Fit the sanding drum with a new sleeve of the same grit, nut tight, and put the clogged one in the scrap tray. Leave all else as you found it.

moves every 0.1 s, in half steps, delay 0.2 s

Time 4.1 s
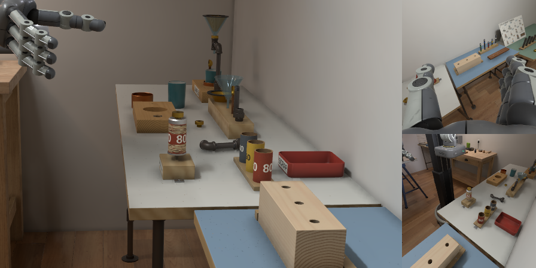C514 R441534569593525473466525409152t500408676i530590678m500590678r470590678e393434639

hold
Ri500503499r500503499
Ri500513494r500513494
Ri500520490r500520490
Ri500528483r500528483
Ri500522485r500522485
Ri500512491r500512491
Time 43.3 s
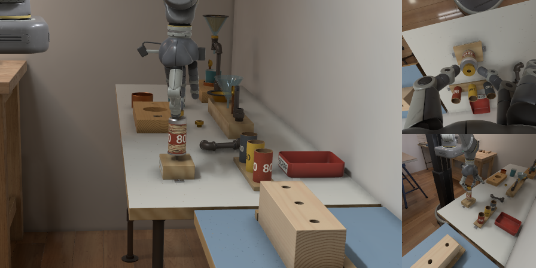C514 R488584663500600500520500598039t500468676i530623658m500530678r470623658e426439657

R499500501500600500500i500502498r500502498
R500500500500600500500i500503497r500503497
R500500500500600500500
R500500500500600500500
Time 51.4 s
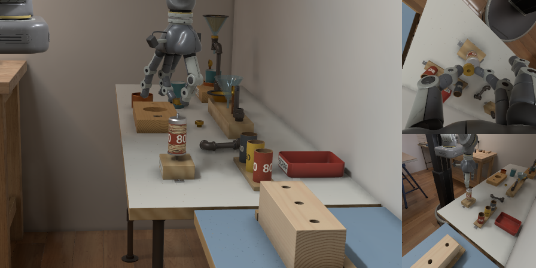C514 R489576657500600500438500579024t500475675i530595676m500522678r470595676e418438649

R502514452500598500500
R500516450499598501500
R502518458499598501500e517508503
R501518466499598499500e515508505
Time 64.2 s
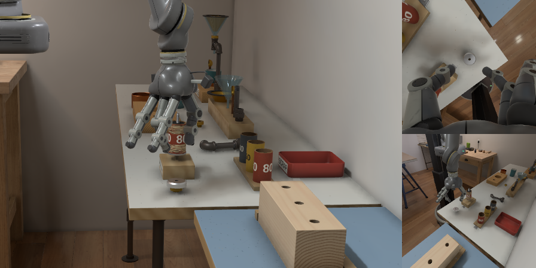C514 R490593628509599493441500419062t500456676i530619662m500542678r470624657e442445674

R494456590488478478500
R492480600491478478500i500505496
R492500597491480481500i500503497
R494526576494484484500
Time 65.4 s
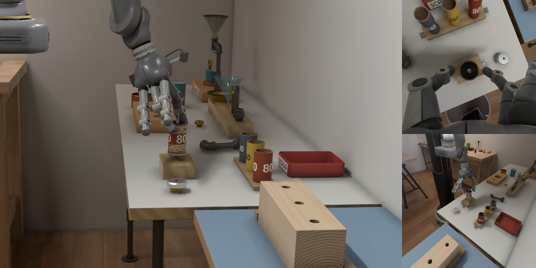C514 R488594663545588487472500404062t500456676i530625657m500542678r470625657e431437667

R500500500
hold
Rt500506500m500493500
Rt500512500m500488500
hold
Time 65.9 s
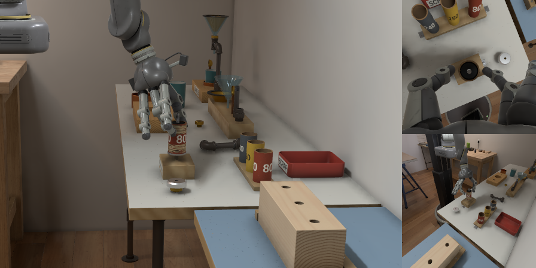C514 R488595663545588487472500404062t500456676i530625657m500542678r470625657e432439666

Rt500503500i500499501m500496499r500499501
Rt500505499i500494505m500492498r500494505
Rt500505499i500493506m500491498r500493506
Rt500506499i500492506r500492506
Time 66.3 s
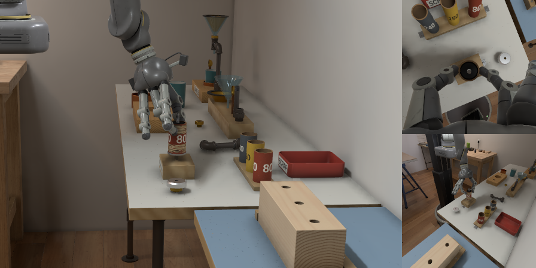C514 R488595663545588487472500404044t500465676i530625657m500532678r470624657e432439666

Rt500506499i500492506r500492506
Rt500506499i500492506m500492498r500492506
Ri500492505r500492505
Ri500492505r500492505
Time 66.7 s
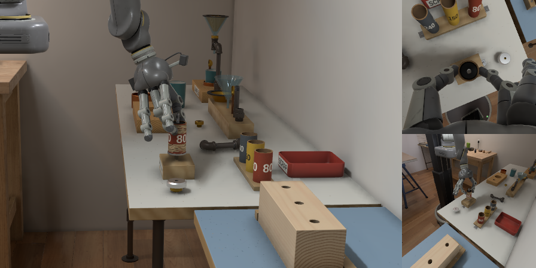C514 R488595663545588487472500404042t500466676i530616664m500531678r470616664e432439666

R500494500i500492505r500492505
R500478500i500492505r500492505
R500460500i500492505r500492505
R500446500i500493504r500492504
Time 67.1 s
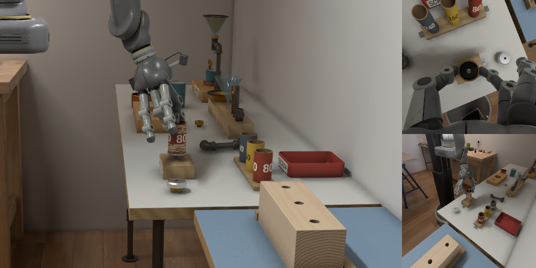C514 R488595663545588487472500404041t500466676i530606670m500531678r470606670e431438666

R500438500
R500436500
R501434501r500497501
R507426502500498500500
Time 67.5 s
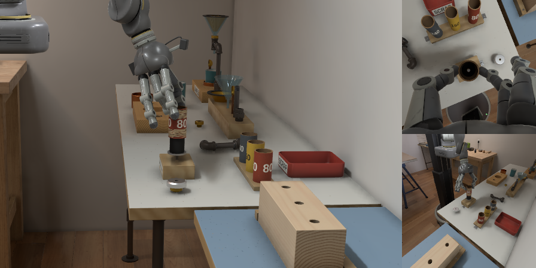C514 R488584663545588487472500404041t500466676i530598675m500531678r470597675e422430672

R525432504499496499500
R559460508499492499500
R589490513499492499500
R599512515500492500500
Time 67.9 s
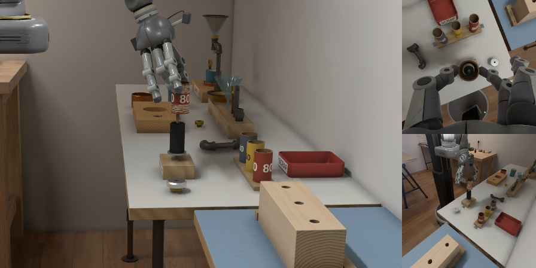C514 R490568663546588487473500404041t500466676i530597676m500531678r470594676e411421682

R597520516500492497500
R594524516499492496500
R593526515500492497500
R596526515500492497500
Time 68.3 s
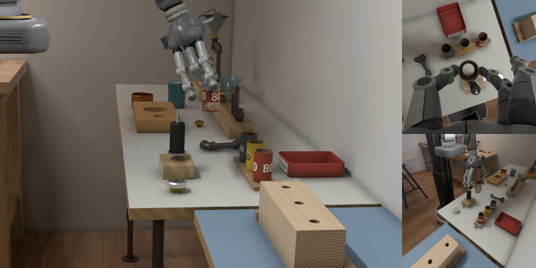C514 R511569667547588490480500402041t500466676i530597676m500531678r470594676e423427685

R596526515499492496500
R594526516499490496500
R593526518499490496500
R593526515500492497500
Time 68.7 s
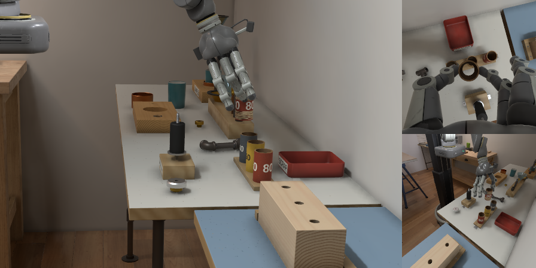C514 R532575671549587493486500401041t500466676i530597676m500531678r470594676e437437687

R593530515500494497500
R591536513499494496500
R583544513499492496500
R568550508502492496500
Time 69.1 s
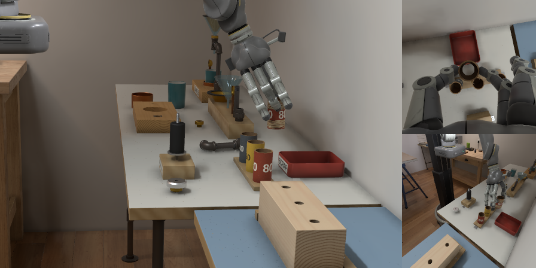C514 R553581674550586496492500400041t500466676i530597676m500531678r470594676e450451689

R548552505502494496500
R525546501499496496500
R508536500500498497500
R501518499
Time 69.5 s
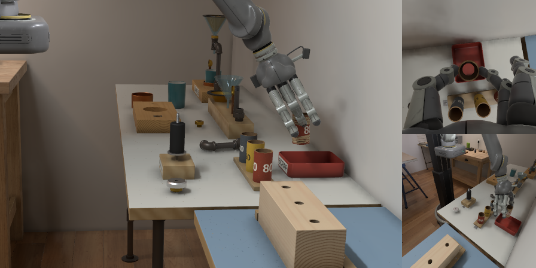C514 R568592677552585499498500400041t500466676i530597676m500531678r470594676e460466689

hold
hold
hold
hold
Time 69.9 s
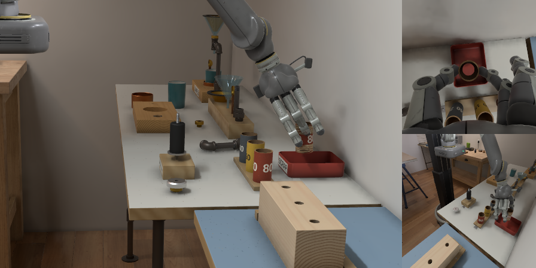C514 R570596677553585500499500400041t500466676i530597676m500531678r470594676e461470687

R499520499
R500540500
R500546500
R500538500
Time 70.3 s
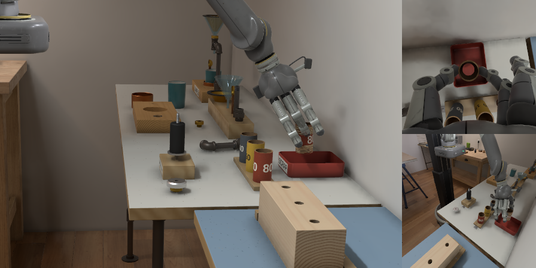C514 R570598677553585500499500400041t500466676i530597676m500531678r470594676e462471687

R499530501
R499522501
R500510500
hold
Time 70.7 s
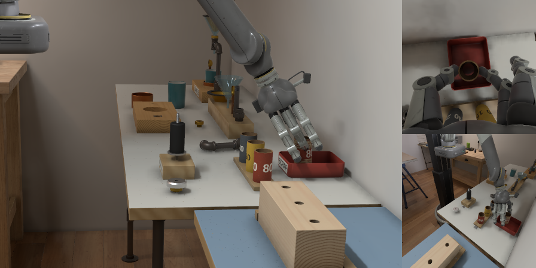C514 R570607677553585500499500400041t500466676i530597676m500531678r470594676e464478686

hold
hold
Rt500505499i500499500m500494499
Rt500502500m500498500
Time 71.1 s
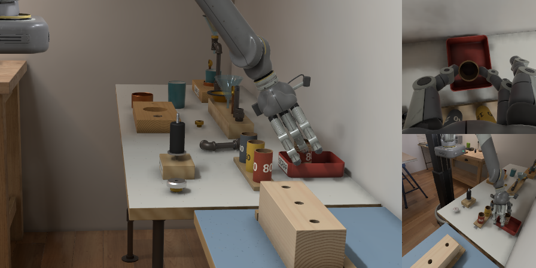C514 R570608677553585500499500400041t500466676i530597676m500531678r470594676e464479685

Rt500499500i500501500m500501500
R500498500t500497500i500501500m500502500
Rt500496500m500503500
Rt500495500m500504500
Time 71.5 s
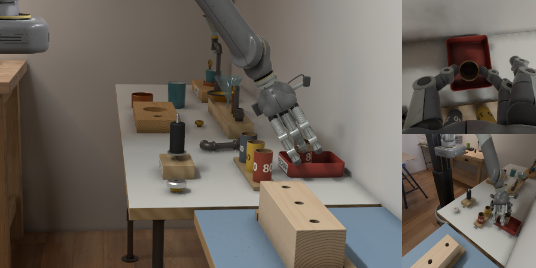C514 R570608677553585500499500400044t500465676i530597676m500532678r470594676e464479685

Rt500492500i500513492m500509500r500514493
Ri500520487r500517491
R500498500i500520487r500517490
R500484500i500515489r500516489
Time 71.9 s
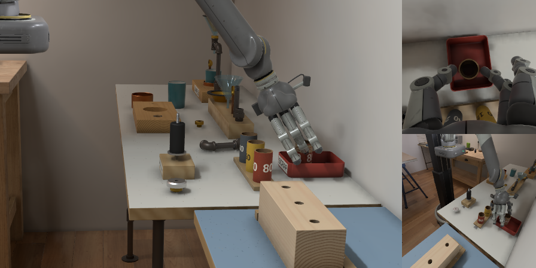C514 R570608677553585500499500400056t500459676i530603672m500538678r470601673e464479685

R499466501i500509493r500513490
R497448500500506500500i500506495r500511492
R495438494500512500500r500506495
R488444484499520501500r500503497
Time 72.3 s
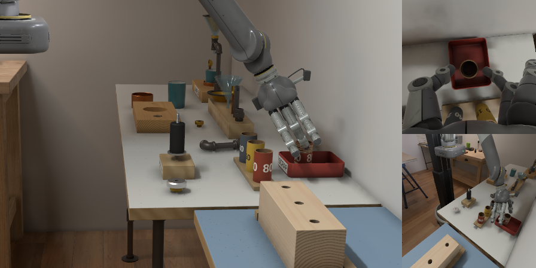C514 R569603677553585499498500400062t500456676i530622659m500542678r470620661e463476686

R477456472500530503500r500501499
R467472462500532503500
R458484452500532503500
R448498441500534503500
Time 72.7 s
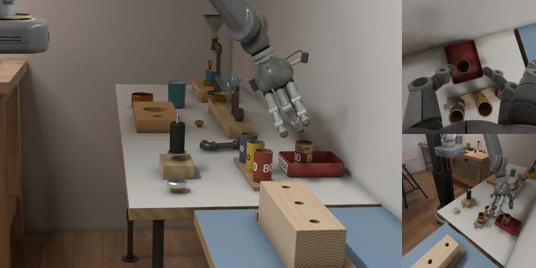C514 R566592673551585490481500402062t500456676i530625657m500542678r470624657e460466696

R444508434500534503500
R444512434499532501500
R446514436499530501500
R450514443500524503500
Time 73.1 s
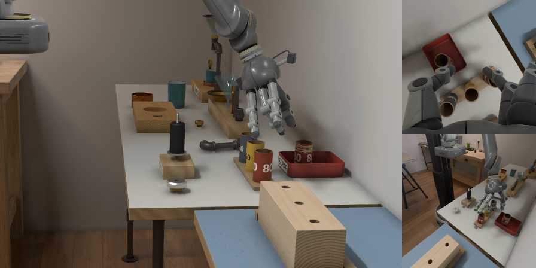C514 R554592659546586478456501410062t500456676i530625657m500542678r470625657e458463702

R459512453500518503500
R470508465500512500500
R480506478500508500500
R489502488
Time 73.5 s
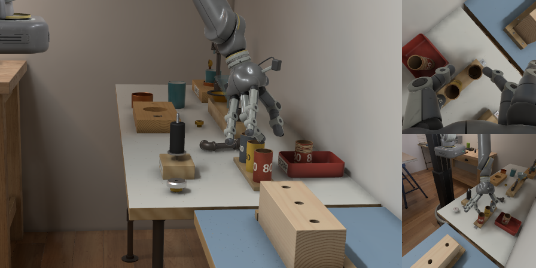C514 R544594647541587471442500419063t500456676i530625657m500542678r470625657e458463703

hold
R500500500
hold
hold
